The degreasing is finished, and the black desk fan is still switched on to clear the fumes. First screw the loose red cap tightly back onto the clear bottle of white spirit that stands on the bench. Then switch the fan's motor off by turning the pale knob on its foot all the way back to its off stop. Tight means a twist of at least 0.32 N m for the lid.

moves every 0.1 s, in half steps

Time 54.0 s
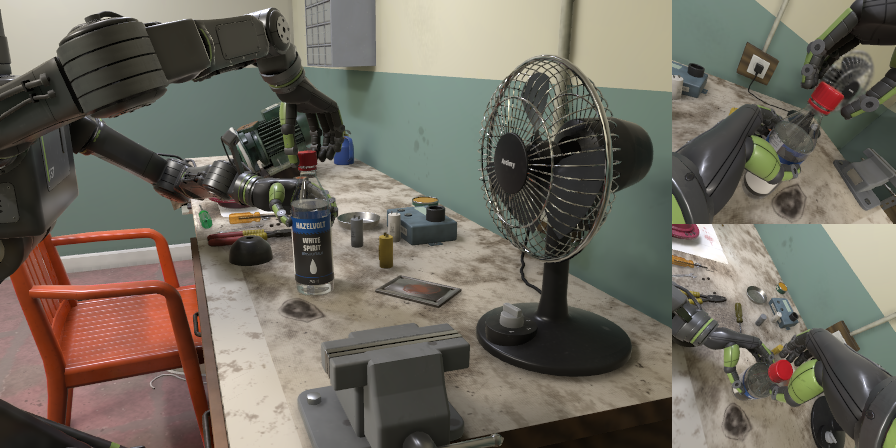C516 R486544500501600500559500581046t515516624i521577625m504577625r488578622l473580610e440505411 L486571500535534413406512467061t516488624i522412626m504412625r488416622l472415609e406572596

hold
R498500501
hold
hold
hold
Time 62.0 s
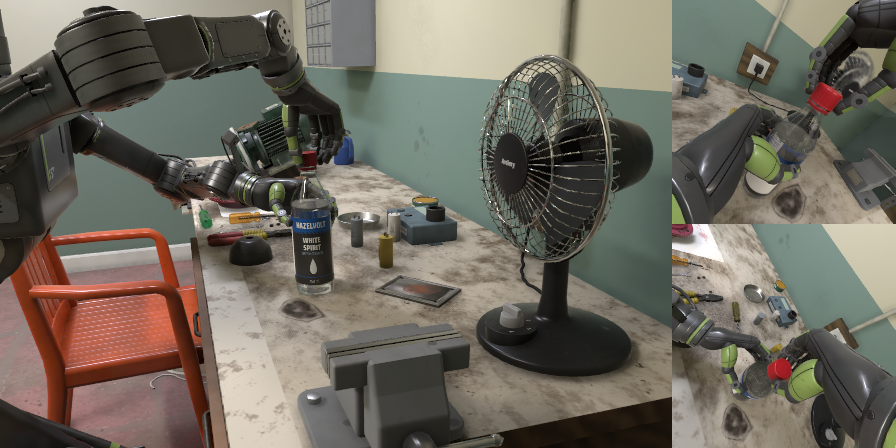C516 R487545499501600500564500577026t515525624i521568626m504564625r488561622l472563609e440502411 L486571500535534413406512467061t515488624i521412626m505412625r488416622l472415609e406572596

R498498501500568500500e493458519
R498498501500582500500t502524492i499484495m500492497
R498498501502590500500t502528490i499483494
R497498503502588500500t503531488i499481493m500491496
R500498502500576500500t504532487i499480493m501490496
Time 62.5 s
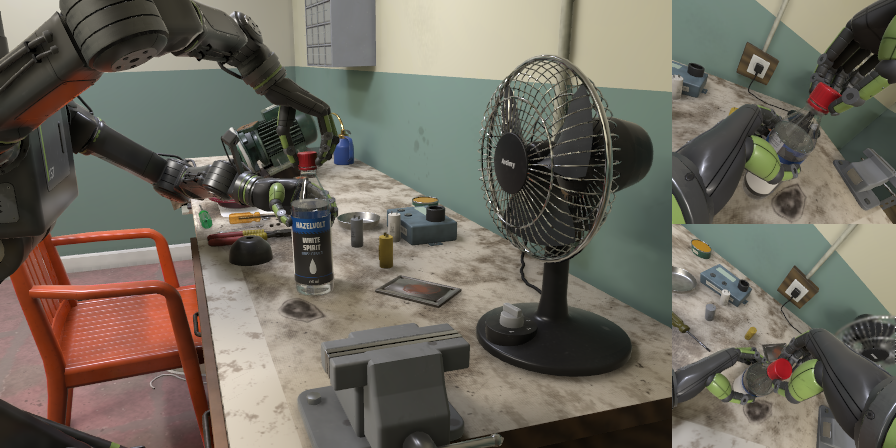C516 R487545499501600500599499514025t514526624i521568625m503564625r488561622l472563609e440492421 L486571500535534413406512467061t516488624i521412626m504412625r488416622l472415609e406572596

R500496502500562500500t504532488e504470557
R498496501500550500500t504531488
R496496501500542500500
R498498501500538502500
R498496500500534502500t510531488
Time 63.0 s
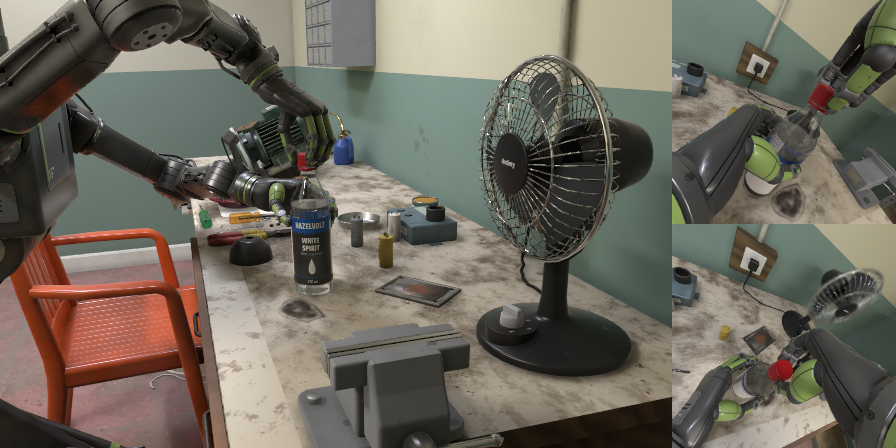C516 R487545499501600500595499469025t508526623i521567625m504566625r488561622l472563609e441487433 L486571500534534412406512468061t516488624i521412626m504412625r488416622l472415609e406572596

R498496500500526500500t513531488m500487495
R498496501500518500500
R498496501502516500500t515532488i499482494
R498496500502514500500
R498496500500514502500t517532488
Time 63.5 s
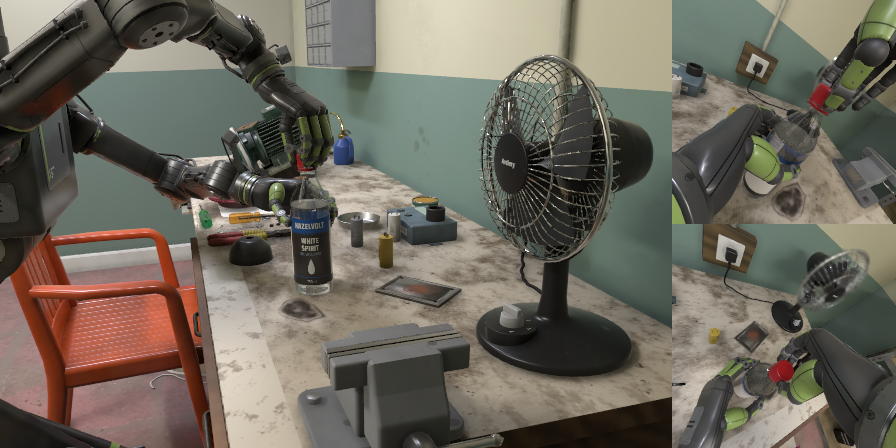C516 R487545499501600501588499453025t507526623i522566625m504566625r488561622l472563609e442486438 L486571500534534412406512468061t515488624i521412626m505412625r488416622l472415609e406572597

R498496500500514502500t518533487
R498496500500514500500
R498498500500496500500t519533487i497482494 L498498500500500500500
hold
hold
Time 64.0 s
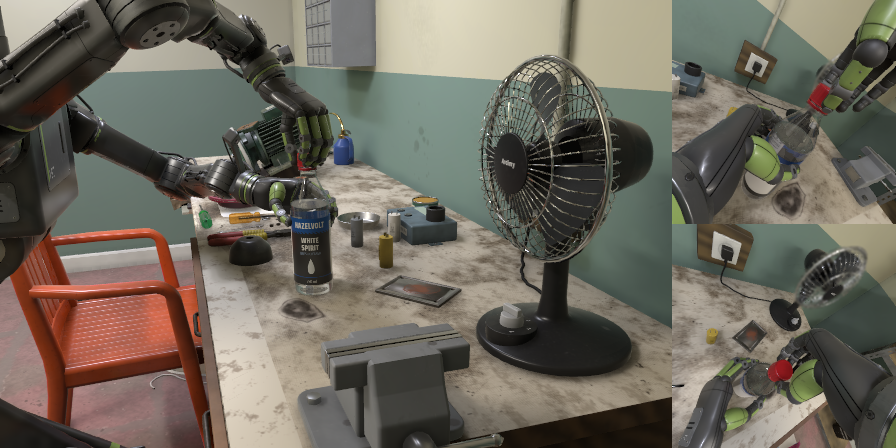C516 R487545499501600500588499452025t509526624i522567625m503565625r488561622l472563609e442486438 L486571500533534412406511469061t514488624i521412626m504412625r488416622l472415609e407571597

Rt519533487m501489496
hold
hold
R498498501500518500500t519534486 Lt499478497r500504499
R498498501500532500500
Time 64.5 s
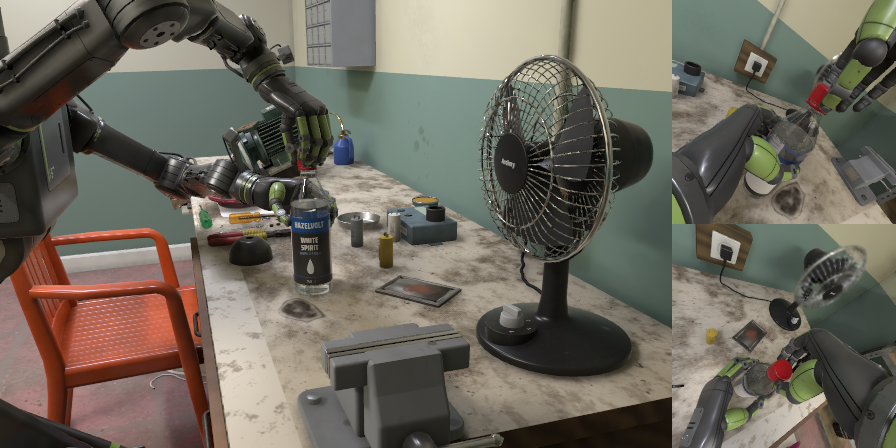C516 R487545499501600500586499448024t510526624i522567625m504564625r488561622l472563609e442486439 L486571500533534412405511469061t515488624i521411626m504412625r488416622l472415609e407571597

R500498502500524500500
hold
hold
hold
Rt520534486i498480493m500491496
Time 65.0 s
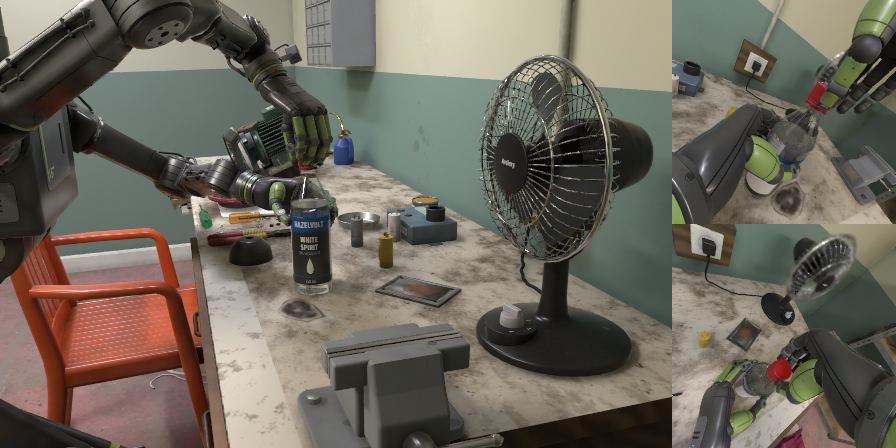C516 R487545499501600500581499441024t510526624i522567625m504563625r488561622l472563609e442486442 L486571500532534412405511470061t515488624i521411626m504412626r488416621l472415609e407571597

Rt514523493i498487496m500494498
Rt504505499i499497499m500499499
Rt500499500i500502500m500502500r500502500l500502500
Rt501497500i500504500m500504500r500504500l500504500
Rt503494500i500507500m500508500r500509500l500509500
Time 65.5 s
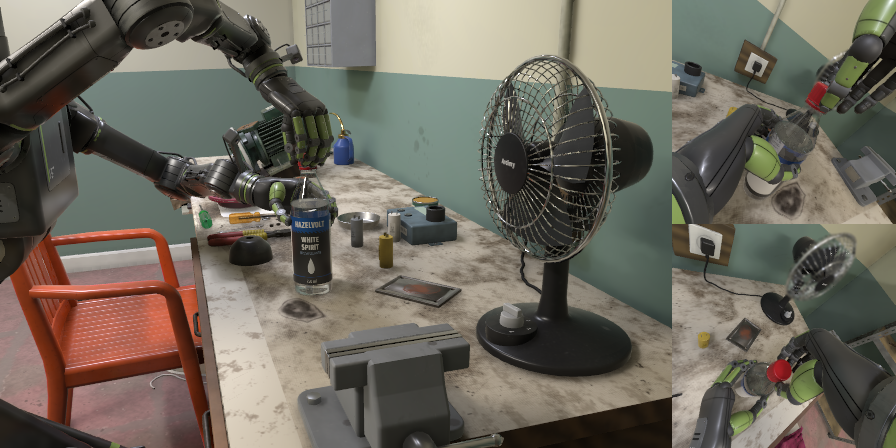C516 R487545499501600500580499440029t508524624i522569625m504566625r488563622l472565610e442486442 L486571500533534412406511469061t516488624i521411626m504412626r488416621l472415609e407571597

Rt505490500i499510500m500511500r500514500l499514500
R496498499500502500500t506492500i499505500l500512500
Rt504497500
R498494500t502494500i500506500m500508500r500509500l501509500 Lt498485498i500508500m500506499r500502500
R498482500t500484500i500518500m500519500r500518500l501514498 Lt500496500i500502500m500501500r500501500
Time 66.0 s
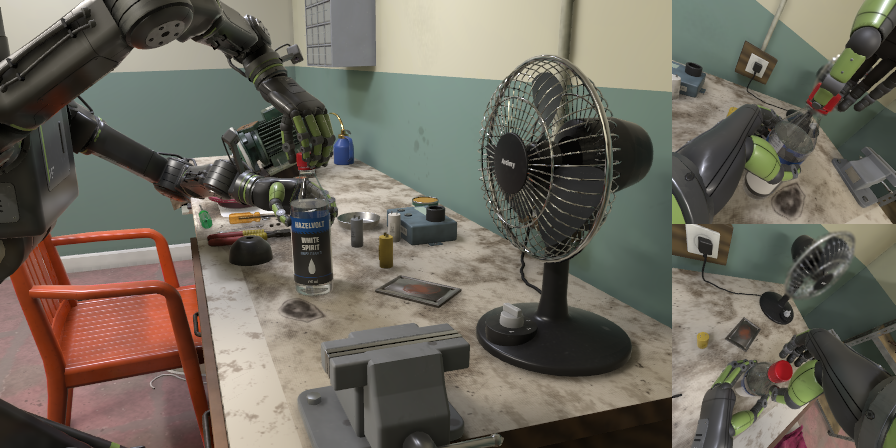C516 R487545499501600500579499439049t515514624i521578625m504578625r488578622l472581610e442486442 L486571500534534412406512468061t515488624i521412626m504412625r488417621l472415609e407572597

R498470501t500475500i500528499m500526501r500527500l501520494 Lt500501500i500498500m500498500r500498500l500498500
R498462501t500479499m500521500r500522499 Lt500503500i500496500m500496500r500496500
R498462500r500512499l500510495 Lt499508500i500494500m500494500r500491500l500493499
R498468500m500504499l499505497 Lt499521499i500484498m500483499r500482500l500486495
R498476500 Lt500521498i500487498m500485500r500481500l500486494
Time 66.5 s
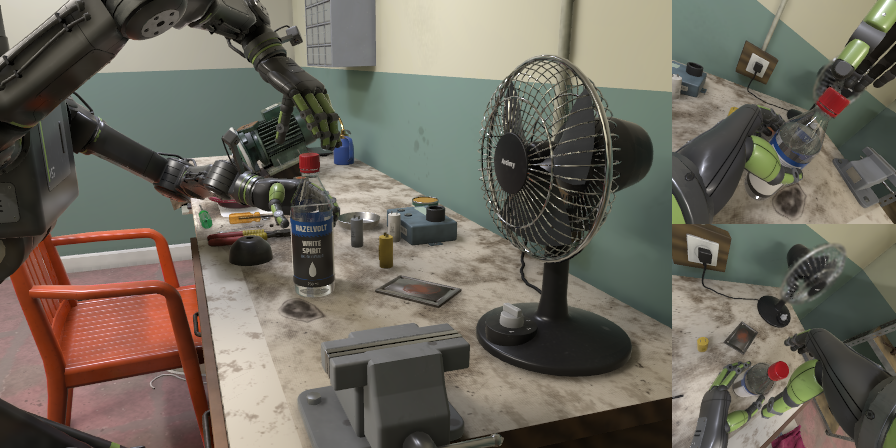C516 R487537499501600500579499439096t515488623i521606624m503605625r487607622l472603603e440483442 L486571500534534412406511468083t515500625i521401626m504403626r488405621l472406607e406572597

Lt500513498m500491500r500488500
Lt500503499i500499500m500498500
Ll501499500
hold
Ll500499500
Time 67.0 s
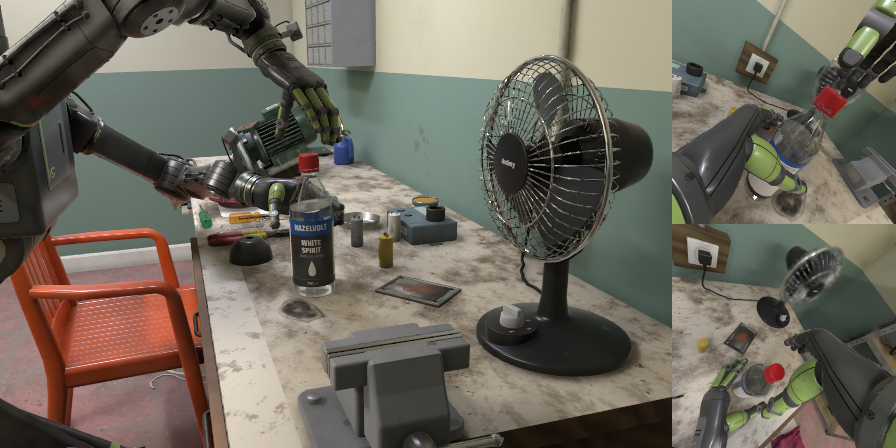C516 R487535500501600500579499439096t515488623i521606624m503606625r487607622l472604602e440482442 L486571500534534412406511468096t515512623i521394624m504394625r488393621l472397603e406572597

hold
R496496499 L499498498
hold
R499496498
hold
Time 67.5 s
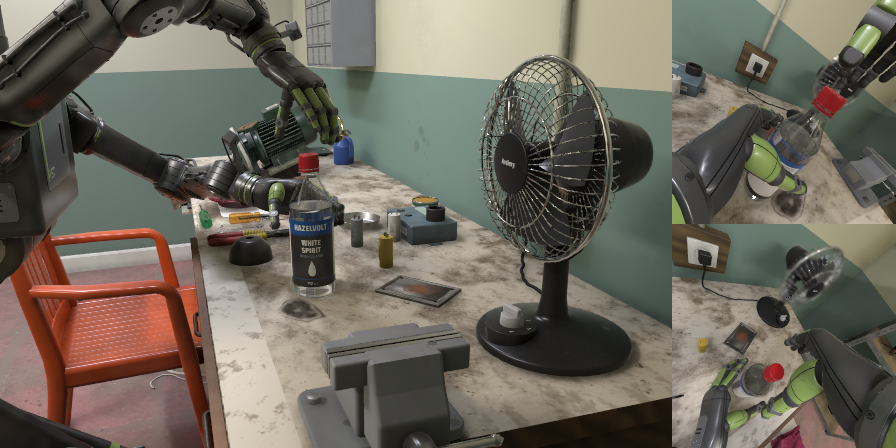C516 R487535499501600500579499439096t515488623i521606624m503606625r487607622l472604602e440482442 L486571500534534412406512468096t515512623i521394624m504394625r488393621l472397603e407572596

hold
hold
hold
hold
Ri498500500m500488501r500495501
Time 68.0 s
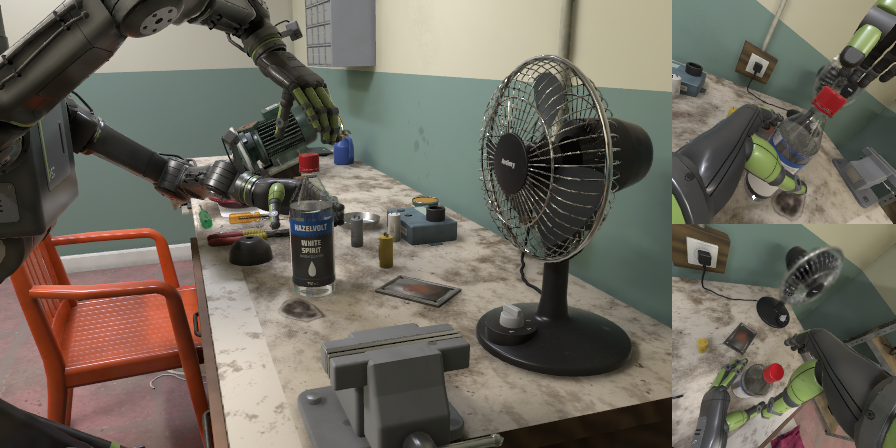C516 R487535499501600500579499439096t515488623i521606624m503606625r487607622l472604602e440482442 L486571500534534412406511468096t515512623i521394624m504394625r488393621l472397603e406572596

Ri496500500m501461491r500472499l501485506
Ri495500500m502444468r501440478l505456503
Ri496500500m502455454r502443452l507438479
Rm502479462r505469448l506454455
Rm501495481l503483460
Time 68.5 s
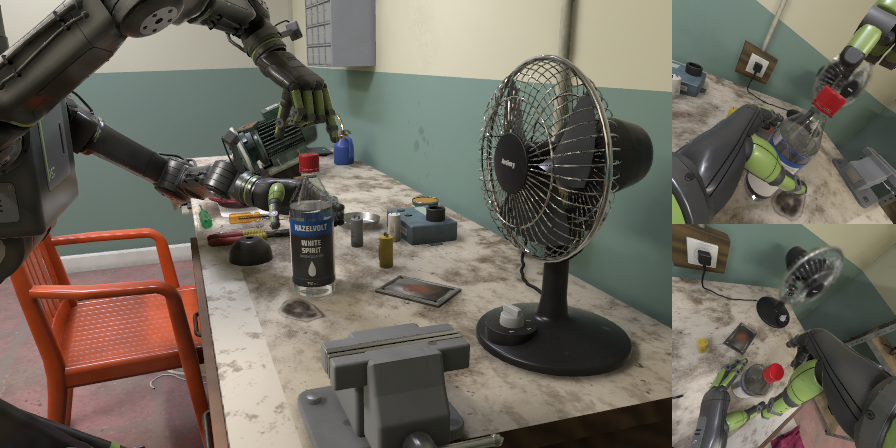C516 R487535499501600500579499439072t515488623i516605624m506544581r490540577l478539582e440482442 L486571500534534412406512468096t515512623i521394624m504394625r488393621l472397603e406572596

Rl501499481
Rm500500498l501501494
Rl501500496
hold
hold
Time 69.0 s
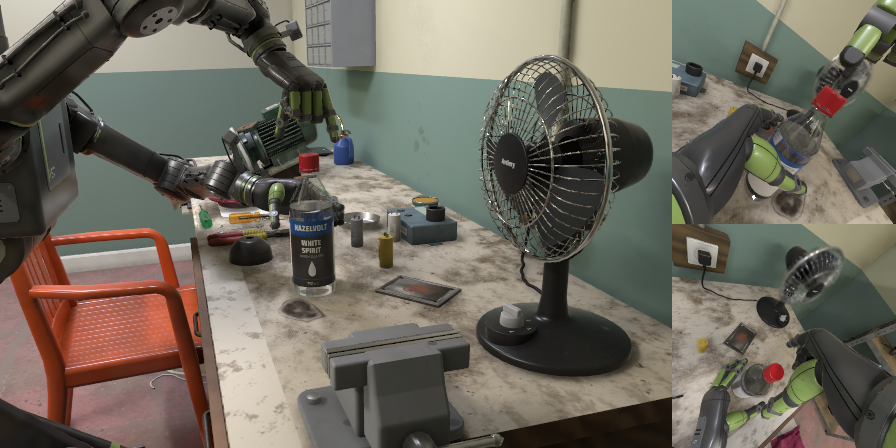C516 R487535499501600500579499439072t515488623i515606624m506544575r490540566l479539560e440482442 L486571500534534412406512468096t515512623i521394624m504394625r488393621l472397603e406572596

hold
hold
hold
hold
hold
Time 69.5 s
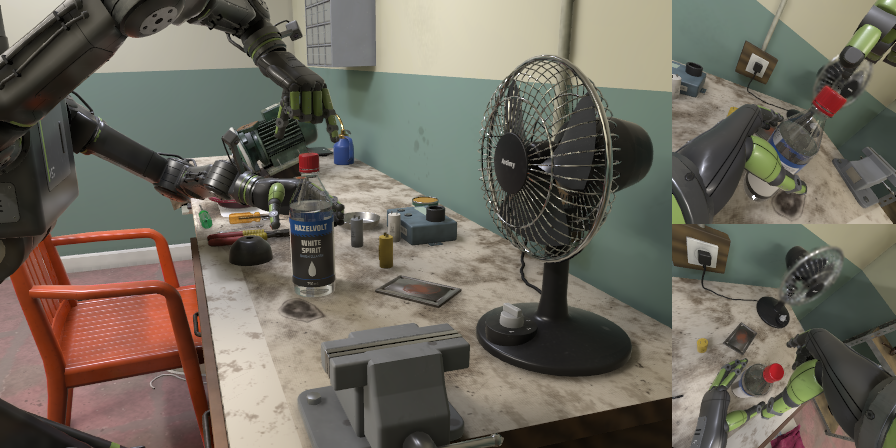C516 R487535499501600500579499439072t515488623i515606624m506544575r490540566l479539560e440482442 L486571500534534412406512468096t515512623i521394624m504394625r488393621l472397603e406572596

hold
hold
hold
hold
hold
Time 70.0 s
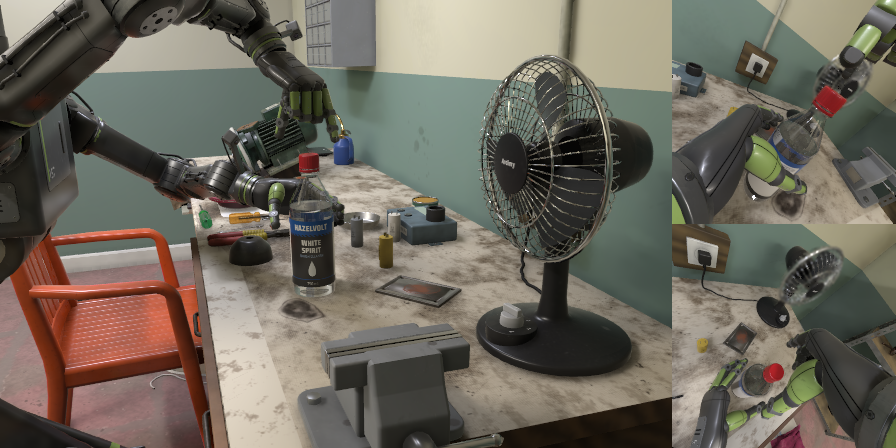C516 R487535499501600500579499439072t515488623i515606624m506544575r490540566l479539560e440482442 L486571500534534412406512468096t515512623i521394624m504394625r488393621l472397603e406572596

hold
hold
hold
hold
hold
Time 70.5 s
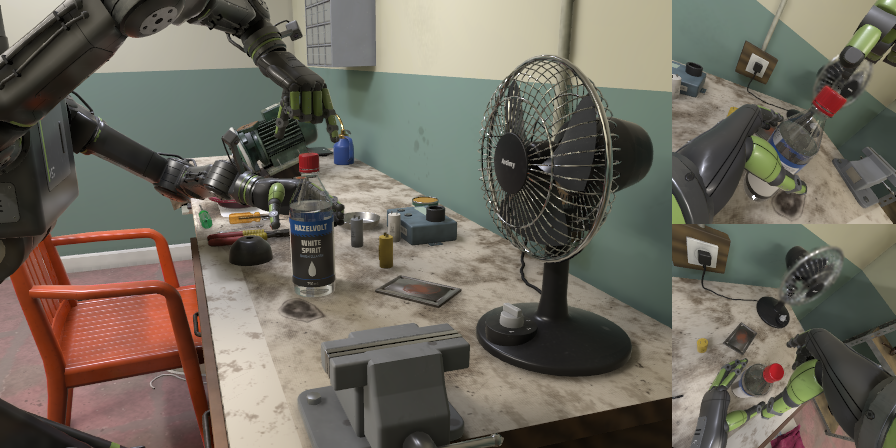C516 R487535499501600500579499439072t515488623i515606624m506544575r490540566l479539560e440482442 L486571500534534412406512468096t515512623i521394624m504394625r488393621l472397603e406572596

hold
hold
hold
hold
hold
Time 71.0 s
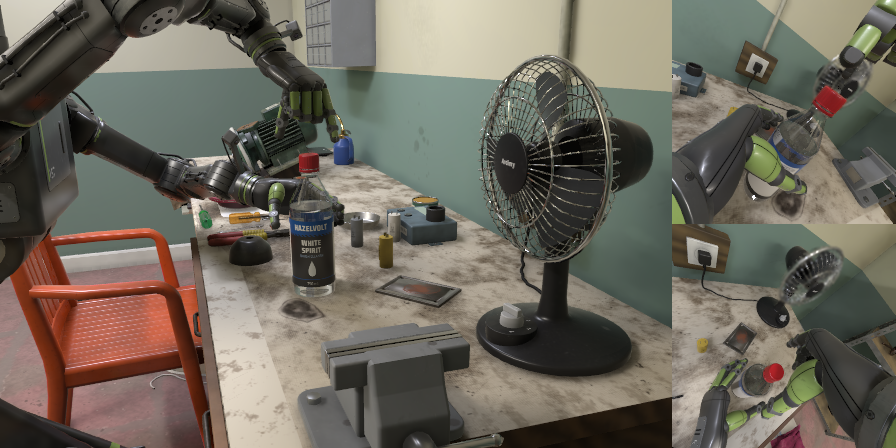C516 R487535499501600500579499439072t515488623i515606624m506544575r490540566l479539560e440482442 L486571500534534412406512468096t515512623i521394624m504394625r488393621l472397603e406572596

hold
hold
hold
hold
hold
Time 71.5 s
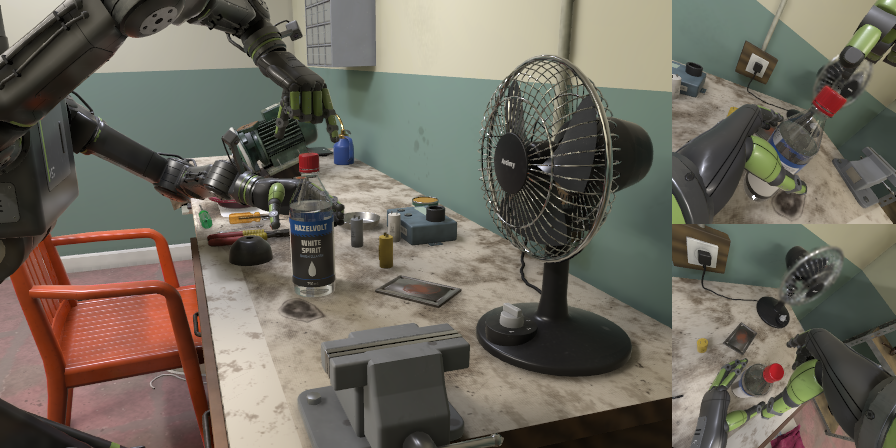C516 R487535499501600500579499439072t515488623i515606624m506544575r490540566l479539560e440482442 L486571500534534412406512468096t515512623i521394624m504394625r488393621l472397603e406572596

hold
hold
hold
hold
hold
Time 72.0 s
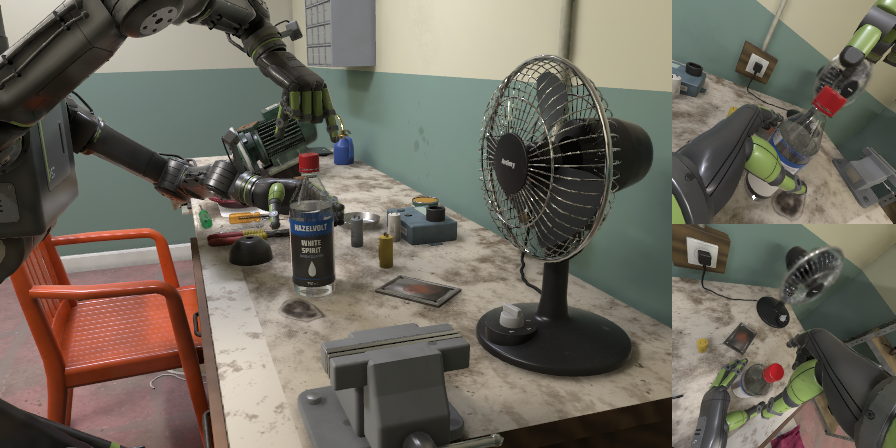C516 R487535499501600500579499439072t515488623i515606624m506544575r490540566l479539560e440482442 L486571500534534412406512468096t515512623i521394624m504394625r488393621l472397603e406572596

hold
hold
hold
hold
hold
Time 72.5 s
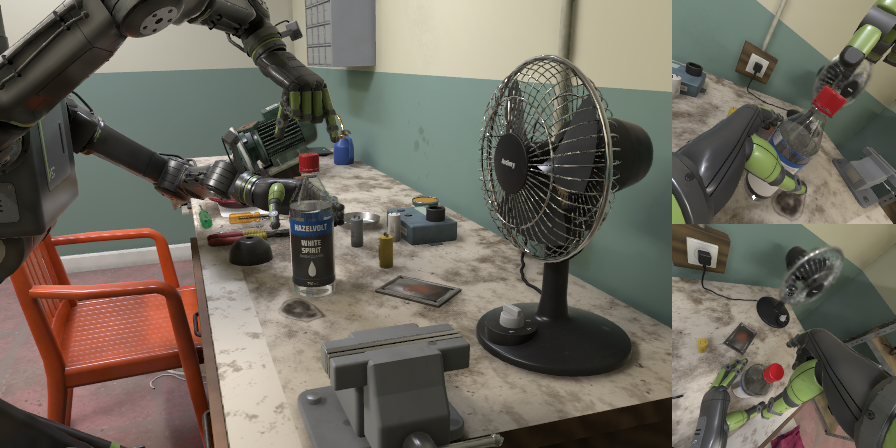C516 R487535499501600500579499439072t515488623i515606624m506544575r490540566l479539560e440482442 L486571500534534412406512468096t515512623i521394624m504394625r488393621l472397603e406572596

hold
hold
hold
R497498497t500503501i500498501 L497496503
R489498477503504497500t500516502i500483502 L491490520
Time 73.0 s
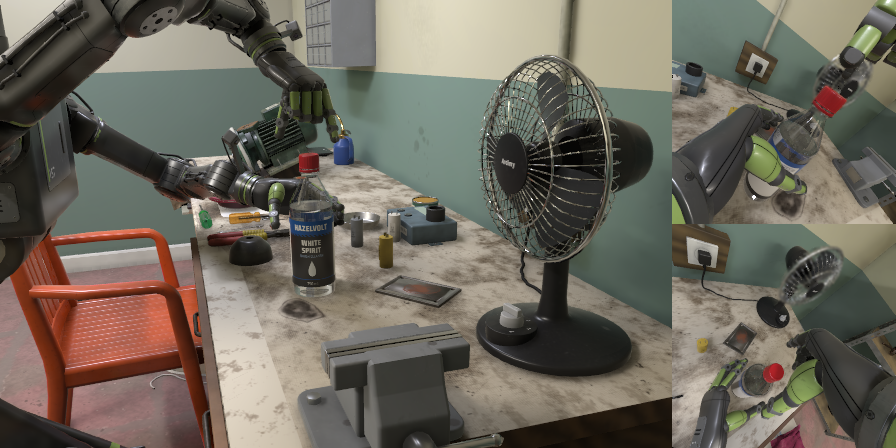C516 R487535499501600500579499439071t515488623i515605624m506544575r490540566l479539560e440482442 L486571500534534412406511468096t515512623i521394624m504394625r488393621l472397603e406572597

R483496452508510494500t500516501 L483482543
R481496427513516491500i500488500 L476474564
R485502410516522487500t500508499i500491499 L473470574e464462569
R501514405516524484500t500512500i500489500 L476466572e465454565
R518524410515526481500t500511500i500492500m500500499r500500499l500500499 L478464563e467456556
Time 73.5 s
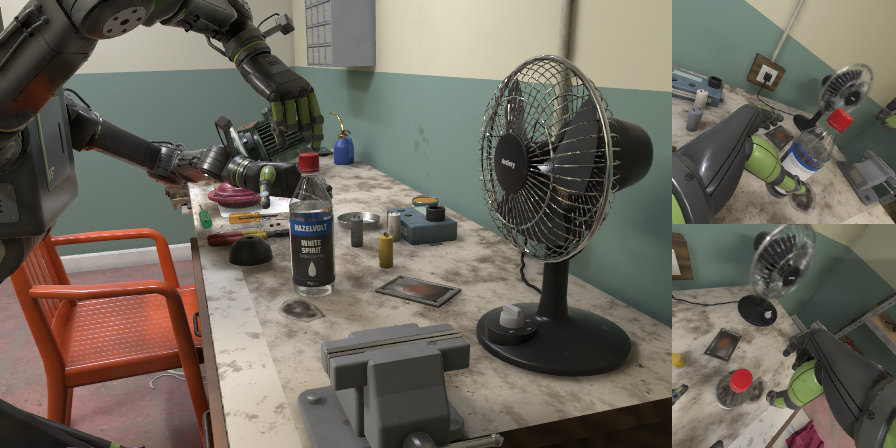C516 R485536480513599511569499427038t515509624i515582625m506544575r490540566l479539560e435484421 L481565516534534412406511468096t515512623i521394624m504394625r488393621l472397603e398564611

R542536424513526481500t500504500m500500499r499500500 L484468548e475464541
R557546438511524480500t500499500i500499500m501500500 L490476532
R569550447509524480500t501511499i501486498m500500499r500500499l500500499e509532482 L496486517
R574550452509522480500t500502500i500499500m500500501r501500500l500500501e514530493 L497494505
R575550457509522480500
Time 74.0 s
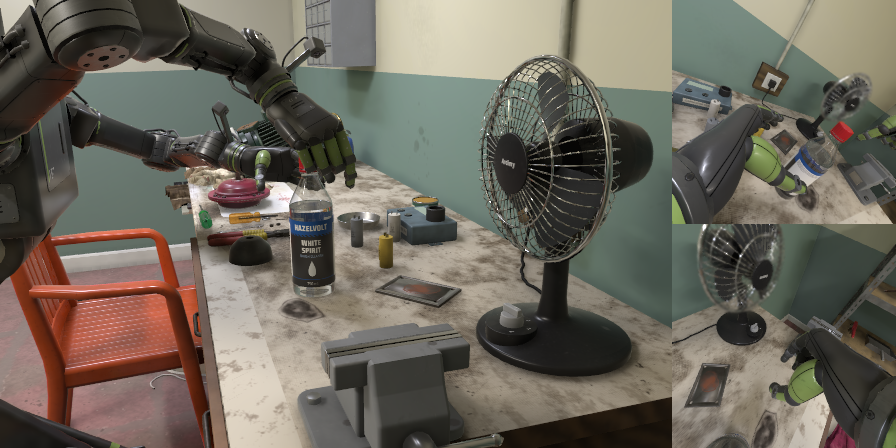C516 R502548464533593517551497414022t515520624i516571625m506544574r490540565l478539559e436493412 L478560524534534412406511468096t515512623i521394624m504394625r488393621l472397603e394558618

R572550458509522480500m500500501r500500501
R574550459509522480500
R574552459509520480500
R574552461509520480500
R574552461509522480500
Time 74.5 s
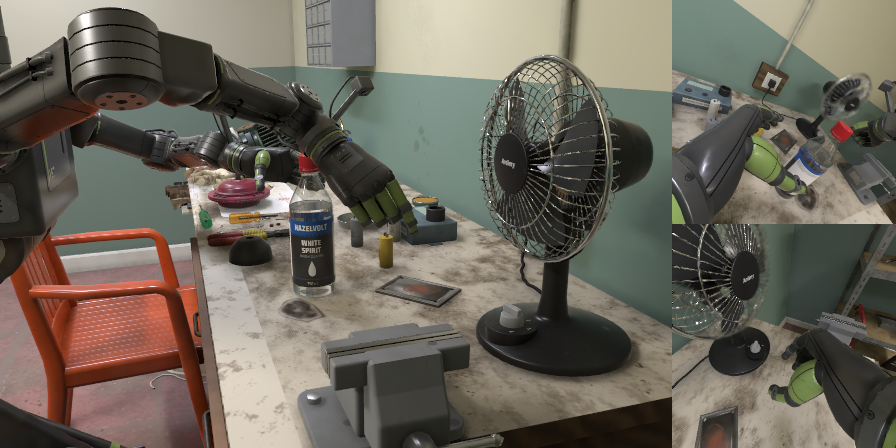C516 R523562453552584516532498405029t515516624i515577625m506544575r490540566l478539560e441504413 L478560524534534412406511468096t515512623i521394624m504394625r488393621l472397603e394559618

R573554463507522479500
R573556465505522479500
R570556466503520478500
R567554469499520479500
R558548475499518481500
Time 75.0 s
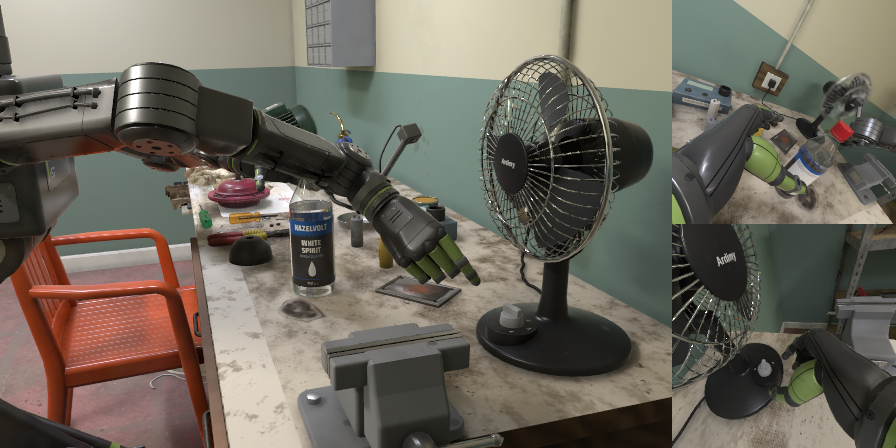C516 R544578443569572508513498401029t515516624i515577625m506544575r490540566l478539560e449518423 L478560524534534412406511468096t515512623i521394624m504394625r488393621l472397603e394559618

R548540481498514483500
R537530484499512487500
R525520490500508492500
R511508497500504494500
hold
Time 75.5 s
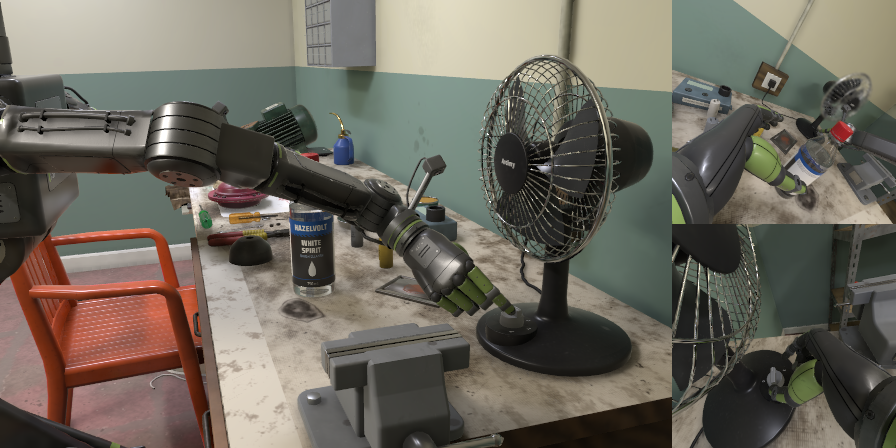C516 R553586439576564500503497400029t515516624i515577625m506544575r490540566l478539560e452528433 L478560524534534412406511468096t515512623i521394624m504394625r488393621l472397603e394559618

hold
hold
hold
R500496502
hold
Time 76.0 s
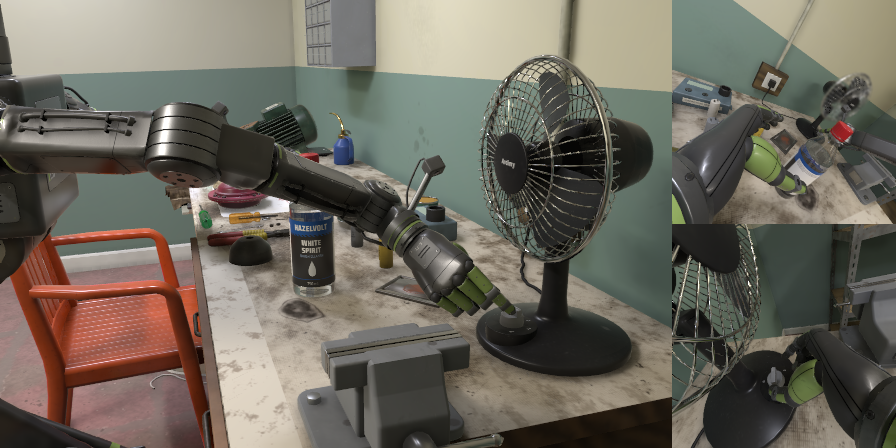C516 R553585439577564500503496400029t515516624i515577625m506544575r490540566l478539560e452529433 L478560524534534412406511468096t515512623i521394624m504394625r488393621l472397603e394559618

hold
hold
hold
hold
hold
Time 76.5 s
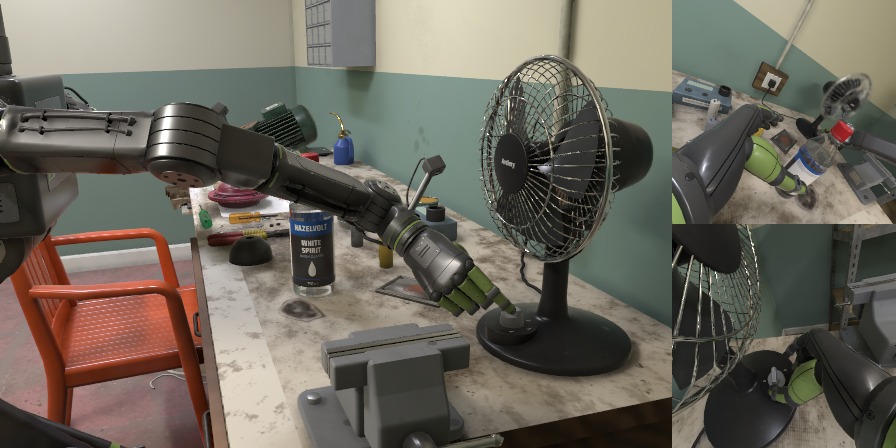C516 R553585439577564500503497400029t515516624i515577625m506544575r490540566l478539560e452529433 L478560524534534412406511468096t515512623i521394624m504394625r488393621l472397603e394559618

hold
hold
hold
hold
hold
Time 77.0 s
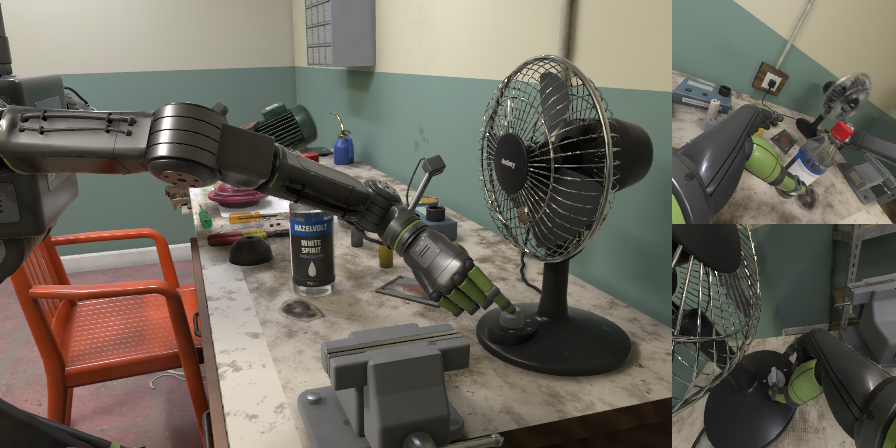C516 R553585439577564500503497400029t515516624i515577625m506544575r490540566l478539560e452529433 L478560524534534412406511468096t515512623i521394624m504394625r488393621l472397603e394559618

hold
hold
hold
hold
hold
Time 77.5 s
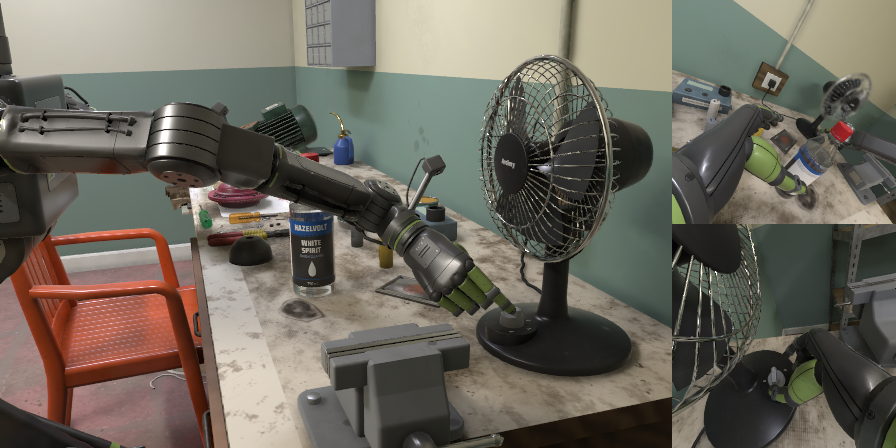C516 R553585439577564500503497400029t515516624i515577625m506544575r490540566l478539560e452529433 L478560524534534412406511468096t515512623i521394624m504394625r488393621l472397603e394559618

hold
R510508502t500502500i500499500
R519520505t500505500i500496500m500500499r500500499l501500499
R517528506t500501500i500499500m500500499r500500499
R508526502500502500500m499500500r499500500
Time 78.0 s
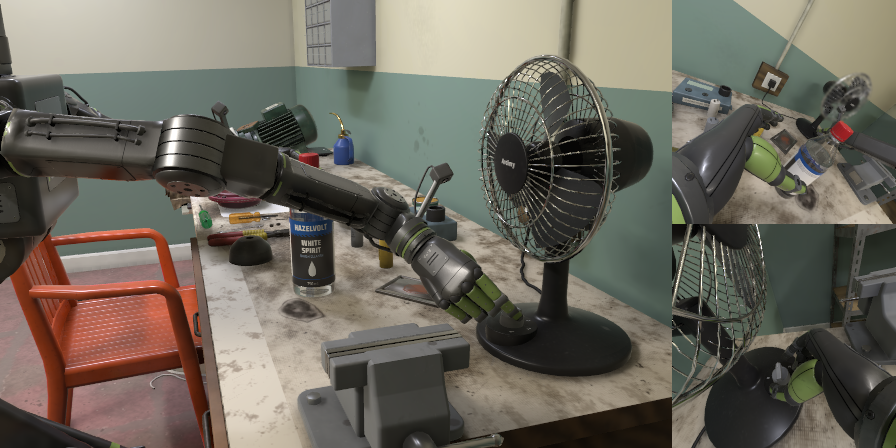C516 R557589440577564500503497400025t515519624i515575625m506544574r490540566l479539559e453534438 L478560524534534412406511468096t515512623i521394624m504394625r488393621l472397603e394559618

R500516500t500499500m500500501r500500501
R496504499500500500500
hold
Rt500505500i500495500
hold
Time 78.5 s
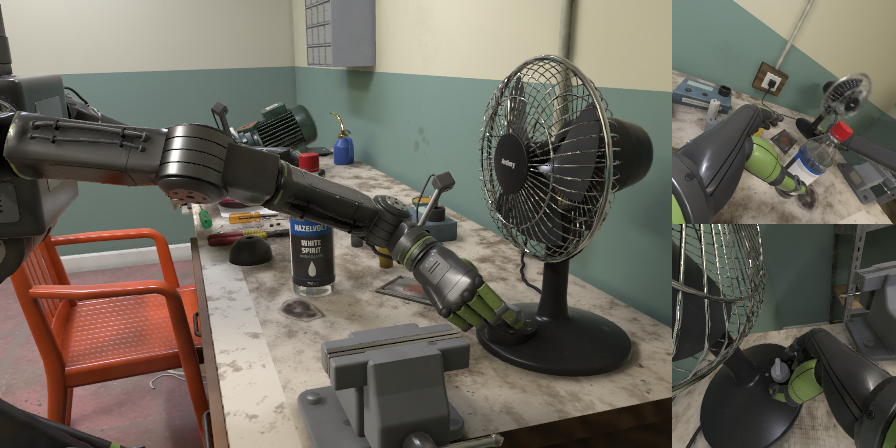C516 R557592440577564500503497400025t515519624i515575625m506544575r490540566l479539559e453536440 L478560524534534412406511468096t515512623i521394624m504394625r488393621l472397603e394559618

Rt500505500i500495500
Rt500504500i500495500
Rt500504500i500495500
Rt500504500i500495500
Rt500504500i500499500
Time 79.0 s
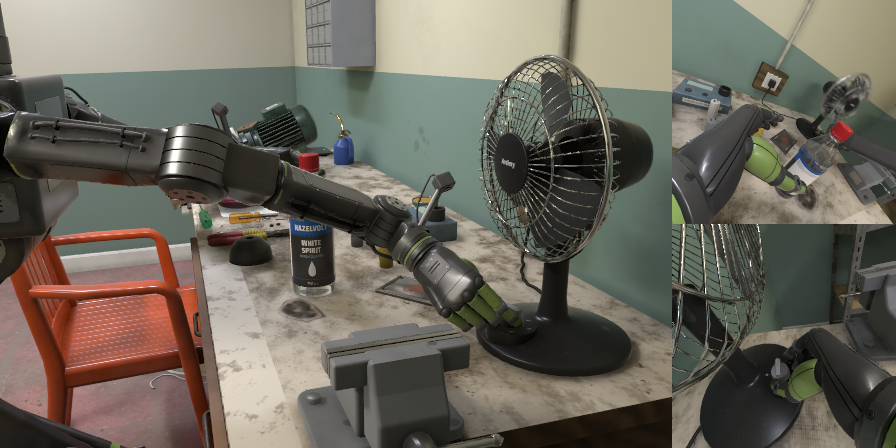C516 R557592440577564500503497400016t515525625i515568626m506544575r490540566l479539559e453536440 L478560524534534412406511468096t515512623i521394624m504394625r488393621l472397603e394559618

Rt500504499i500495499m500500499r500500499
Rt501511497i501487496m500500497r500500497l500500498
Rt502518495i503480494
R498498500500498500500t502519494i503480493m500500497r500500497l501500497
R499496498499484504500t502520494i503480494m500500497r500500497
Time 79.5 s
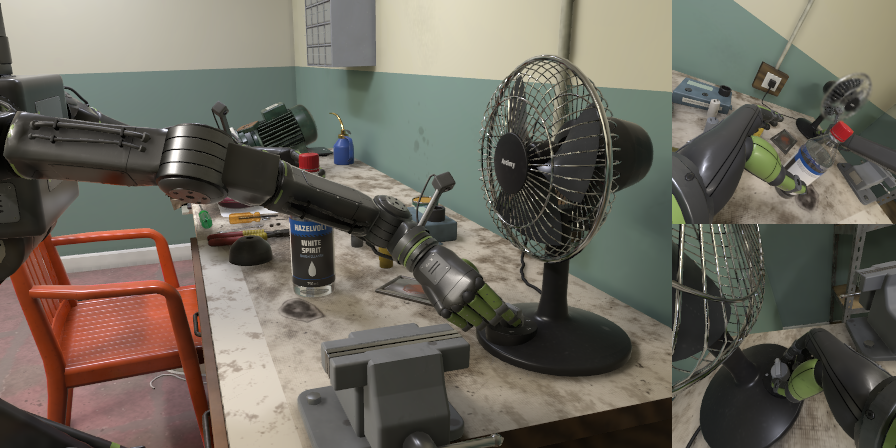C516 R557592440576564500503497400013t515527624i516566625m506544572r490540563l479539557e453536440 L478560524534534412406511468096t515512623i521394624m504394625r488393621l472397603e394559618

R501496496500470510500m500500497r500500497l501501498
R501496496499464512500t501519494m500500497r500500497l500500498
R501494496497464512500m500500497r500500497l500500498
R501496496495464511500
R501496496495464511500m500500497r500501497l500501498
